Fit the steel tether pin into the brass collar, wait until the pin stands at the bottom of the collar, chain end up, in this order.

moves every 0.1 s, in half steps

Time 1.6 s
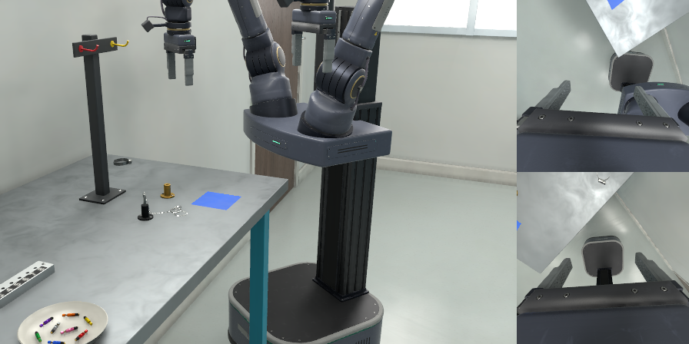C519 R447567634500600500448500585110e477485703 L533547574500600500448500586110e589483629

R501498502 L501498502500500500460
L491502496500498500460
L473506486500498500460
L449512471500496500500
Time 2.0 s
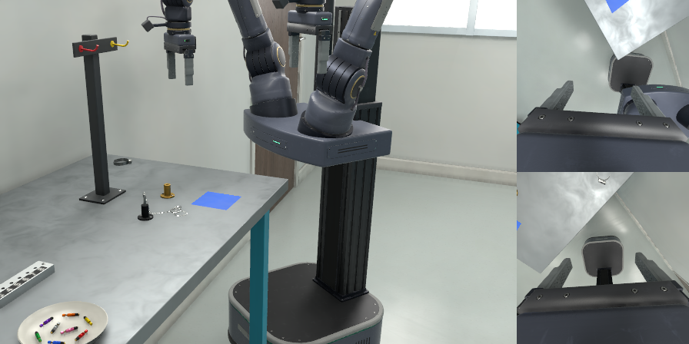C519 R447566634500600500448500586110e477485703 L529548572500600500447500585093e587482626

L428516460500496500460
L414520453498494501460
L407524450498494501470
L407526450498494501500
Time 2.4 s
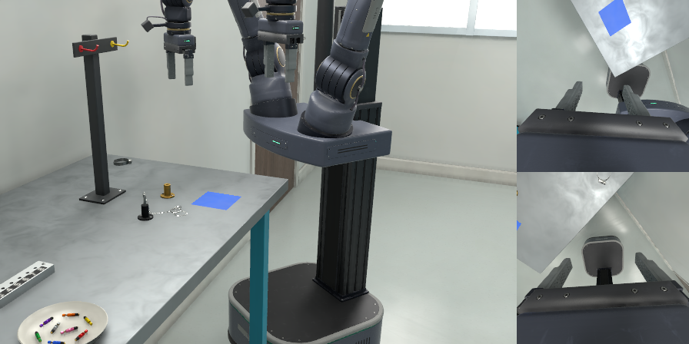C519 R446566634500600500448500586110e477485703 L511553562500600500444500583062e575482611

L409526449500494500500
L411526449498494501500
L409530449498492501500
L410532450498492501500
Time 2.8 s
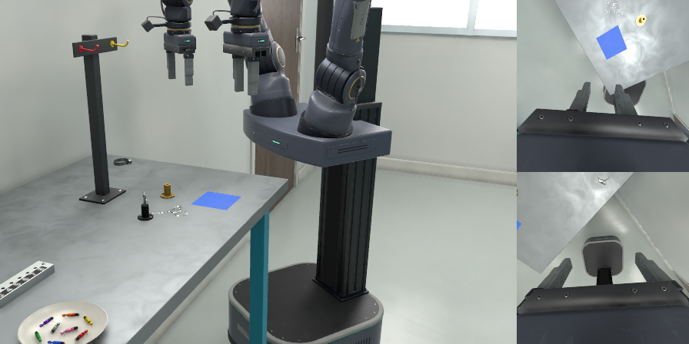C519 R447566634500600500448500586110e477485703 L493559551501600500440500580042e559487595

L409534449499492503500
L411534449498494501500
L411538449498494501500
L413542451498494501500
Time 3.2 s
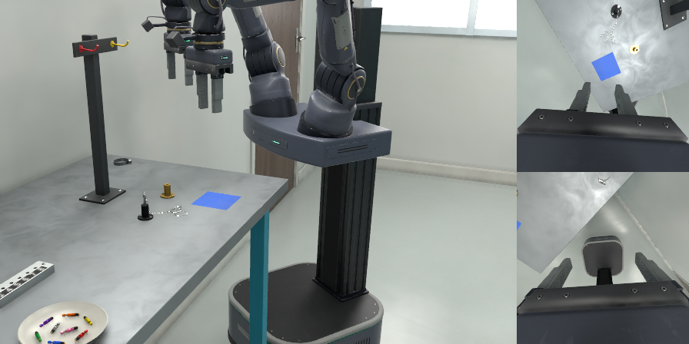C519 R446566634500600500448500586110e477485703 L474567540501600501436500577042e541497583

L415544452498492501500
L415550452498492501500
L419554454498494501500
L423562456498494501500
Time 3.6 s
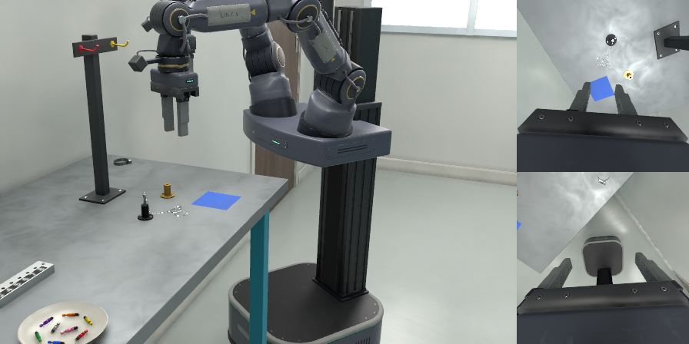C519 R447566634500600500448500586110e477485703 L457577530500600501432500574042e523512576

L427568459498494501500
L438568466498494501500
L456562475498496501500
L470556483498496501500
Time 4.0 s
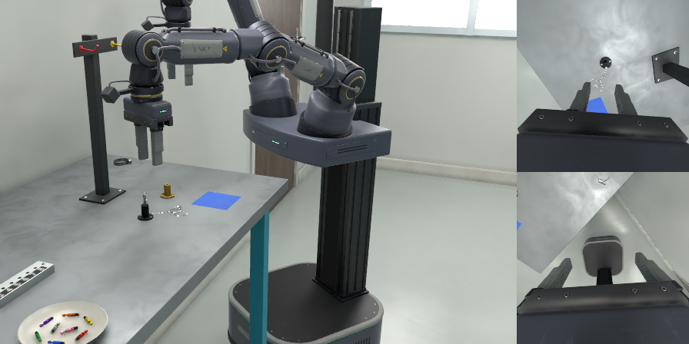C519 R446566634500600500448500586110e477485703 L445591523500600500429500571042e506534574

L478560488
L484568493498496501500
L492570498
L499560498
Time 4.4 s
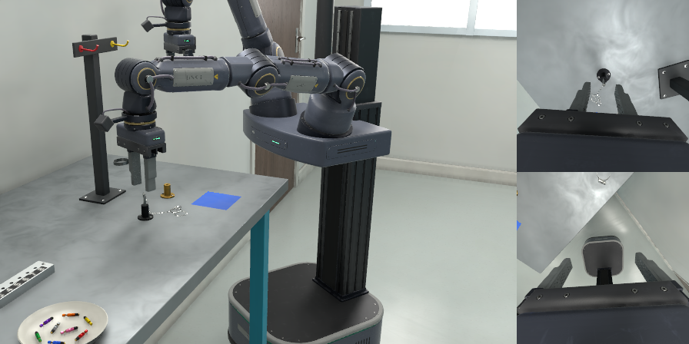C519 R446566634500600500448500586110e477485703 L442605522500600500428500569042e500550575

L501550502
L502540503
L502526503500500500500
L504512502
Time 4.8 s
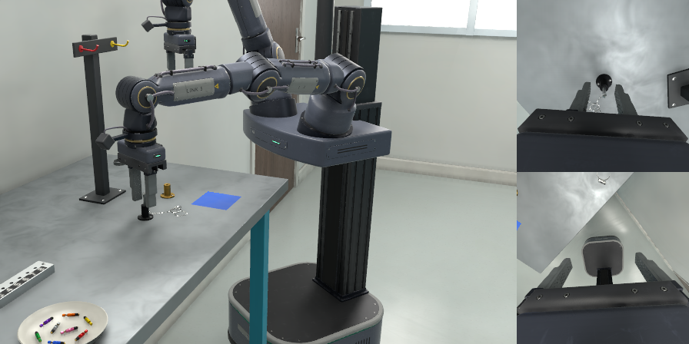C519 R447566634500600500448500586110e477485703 L442613521500600500428500569042e500552574

hold
hold
hold
hold
L504494510
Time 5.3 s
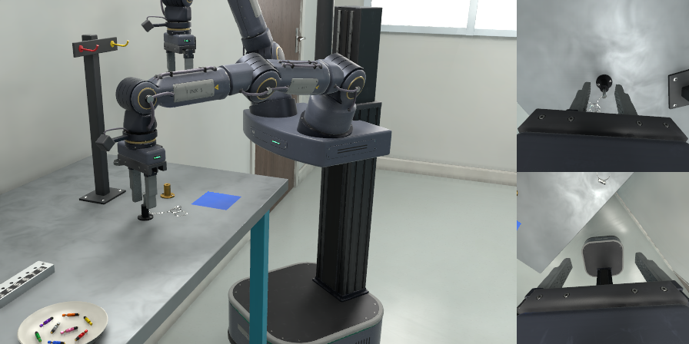C519 R447566634500600500448500586110e477485703 L442613521500600500428500569042e500553574

L504490514
L506490513
hold
L502498503
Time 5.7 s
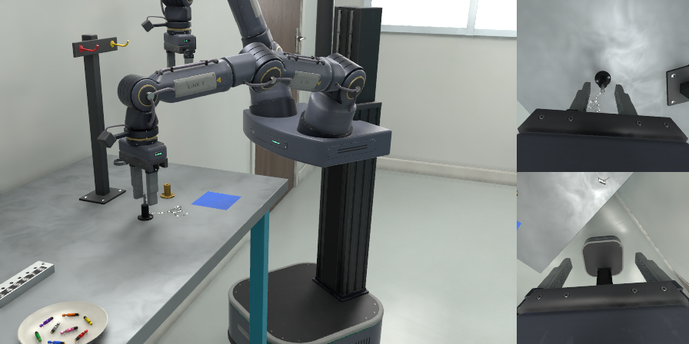C519 R447566634500600500448500586110e477485703 L442612523500600500428500569042e503546573

hold
hold
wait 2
L503496505
hold
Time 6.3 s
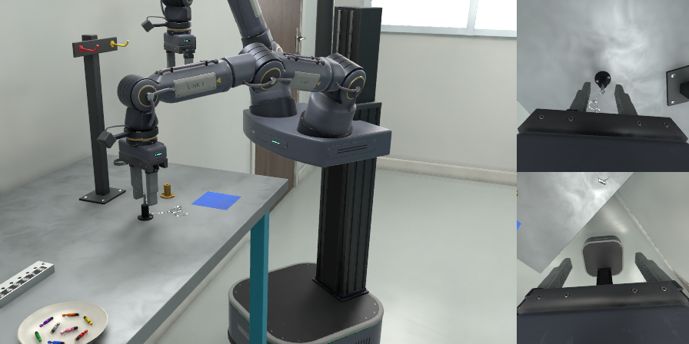C519 R447566634500600500448500586110e477485703 L442612523500600500428500569042e503546573

L503496505
hold
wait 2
L502498503500500500460
L504498502500500500460
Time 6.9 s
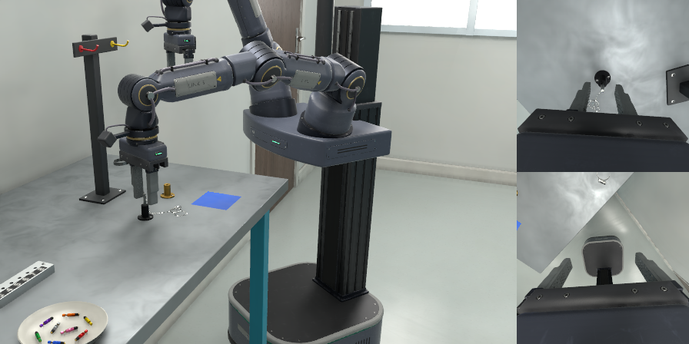C519 R447566634500600500448500586110e477485703 L442612523500600500428500569042e503545573

L504498502500500500460
hold
L502498503500500500468
hold
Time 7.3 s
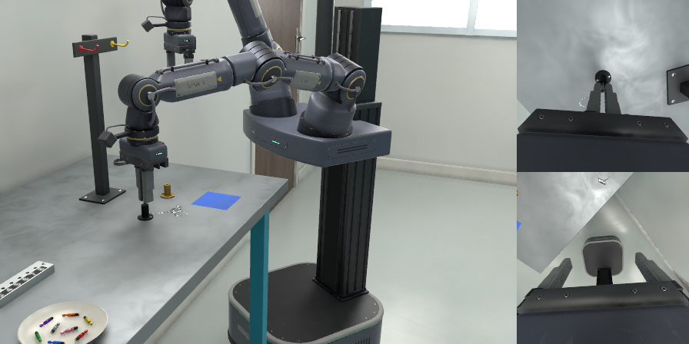C519 R447566634500600500448500586110e477485703 L443612523500600500428500569005e503546573

hold
hold
hold
hold
L502482503
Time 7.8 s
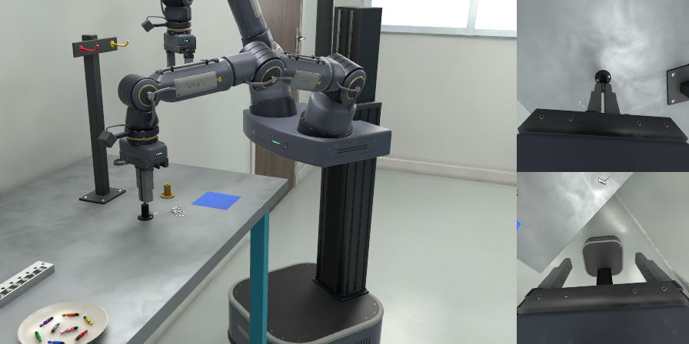C519 R447566634500600500448500586110e477485703 L443612523500600500428500569005e503546573

L502466503
L502456503
L501458506
L506458520
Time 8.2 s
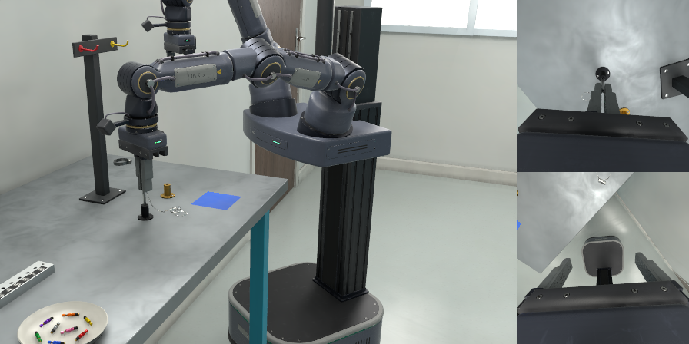C519 R447566634500600500448500586110e477485703 L443604523500600500428500569005e503543574

L511456540
L516462568e549402502
L519474587e551404510
L520488596
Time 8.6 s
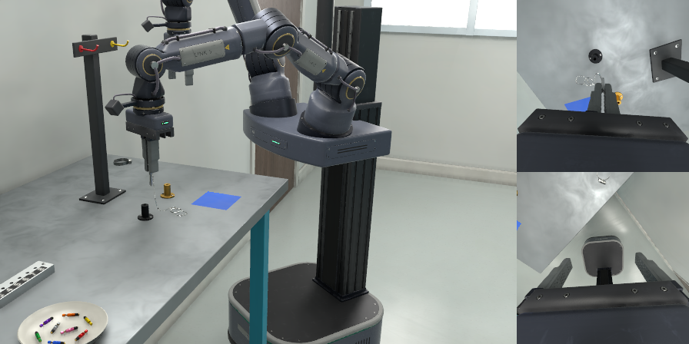C519 R447566634500600500448500586110e477485703 L445598535500600500428500569005e512524575

L521498593
L520508584
L516514568
L513522551
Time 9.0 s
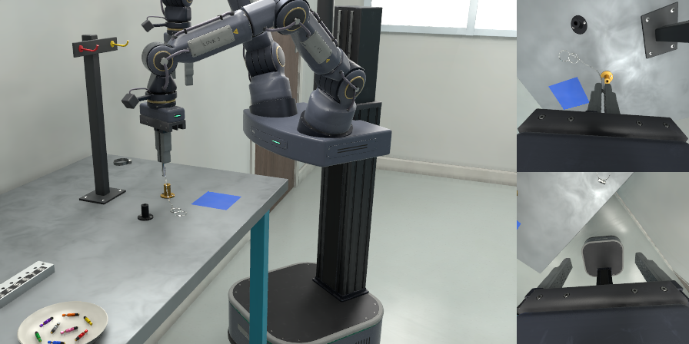C519 R447566634500600500448500586110e477485703 L449599552500600500428500569005e517513579

L509522532
L503516517
hold
hold
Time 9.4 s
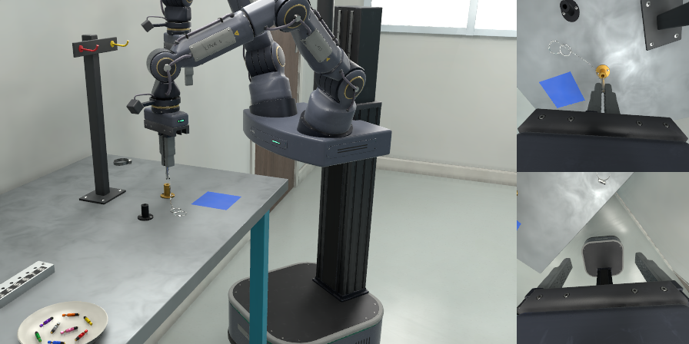C519 R446566634500600500448500586110e477485703 L449602556500600500428500569005e517512580

hold
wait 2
L501504502
L500510500
L502512499
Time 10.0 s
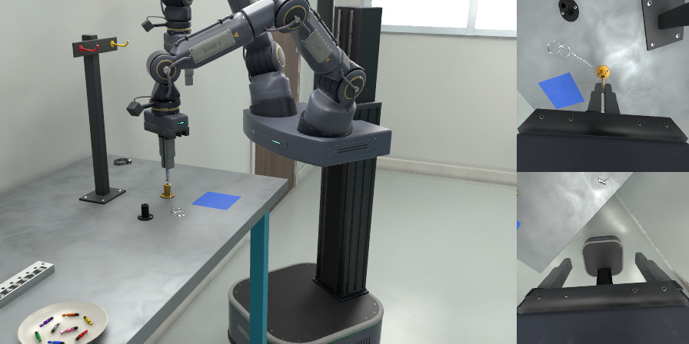C519 R447566634500600500448500586110e477485703 L449604556500600500428500569005e517513579

L500508500
L501508502
L501508502
L501512502
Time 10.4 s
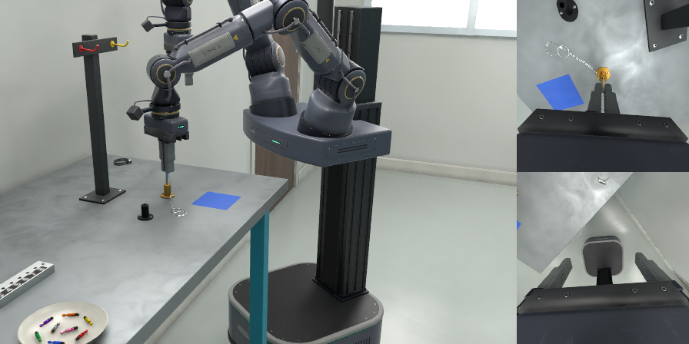C519 R446566634500600500448500586110e477485703 L449606555500600500428500569005e516514579

L502514503
L502518503
L501518502
L501518502
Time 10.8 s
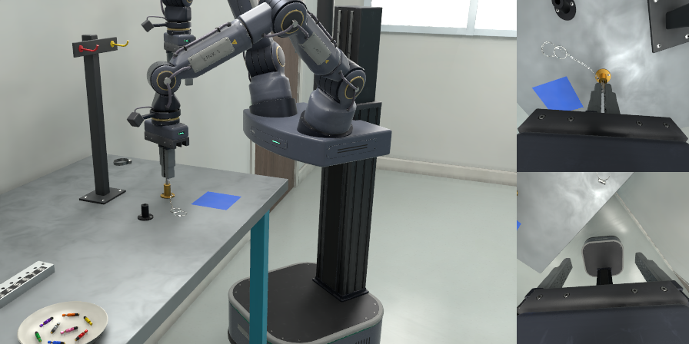C519 R447566634500600500448500586110e477485703 L449610555500600500428500569005e516515579

L501516502
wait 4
L501500502500500500537
hold
hold
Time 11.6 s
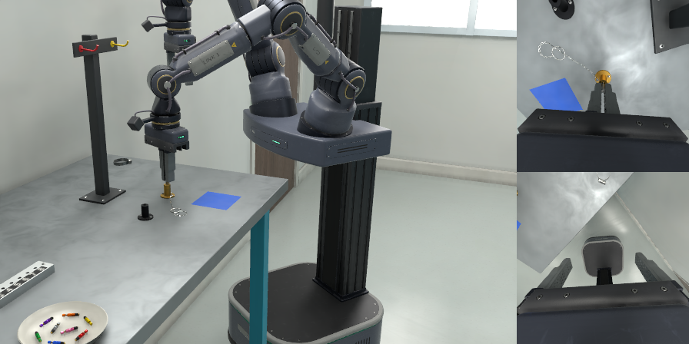C519 R447566634500600500448500586110e477485703 L449612555500600500428500569005e515516578

hold
hold
hold
hold
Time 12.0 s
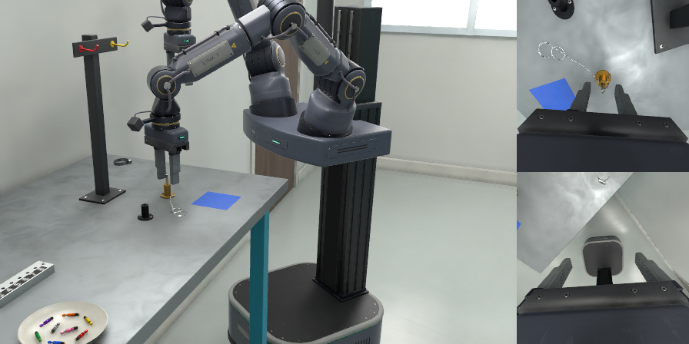C519 R446566634500600500448500586110e477485703 L449612555500600500428500569042e515516578

hold
L501494502
L501482502
L502468503
L507448500
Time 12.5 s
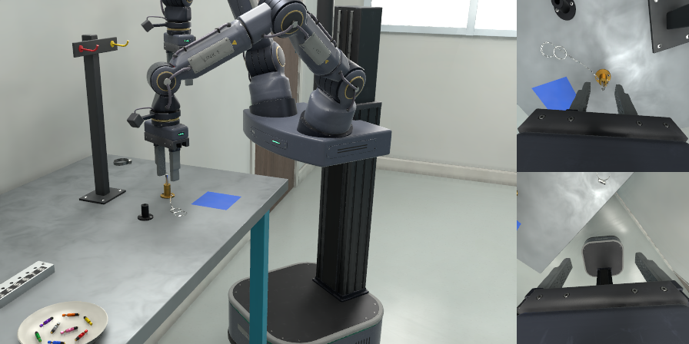C519 R446566634500600500448500586110e477485703 L449609555500600500428500569042e516515579

L517436497
L530428491
L542428488
L552438481
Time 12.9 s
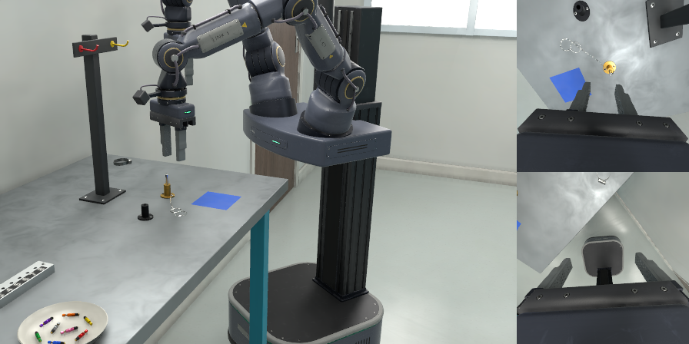C519 R447566634500600500448500586110e477485703 L455595554500600500428500569042e523508580

L557448478
L548464482
L532478491
L517490497
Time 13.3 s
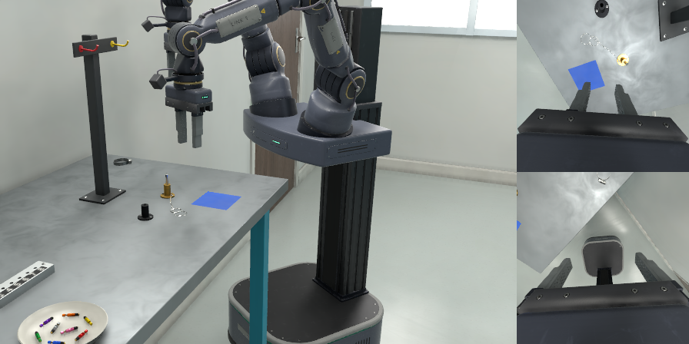C519 R447566634500600500448500586110e477485703 L464587550500600500428500569042e531502581

L507496500
hold
hold
hold
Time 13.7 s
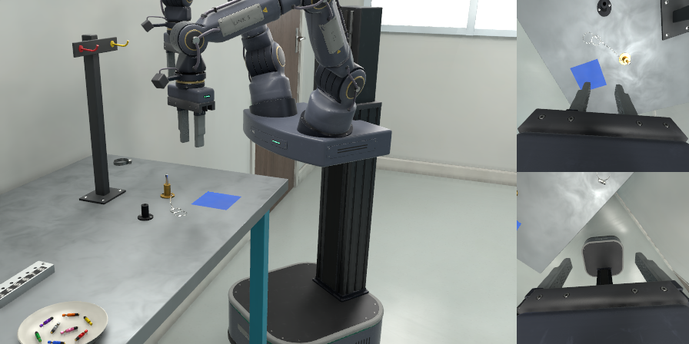C519 R446566634500600500448500586110e477485703 L465587549500600500428500569042e532502581

hold
hold
hold
hold
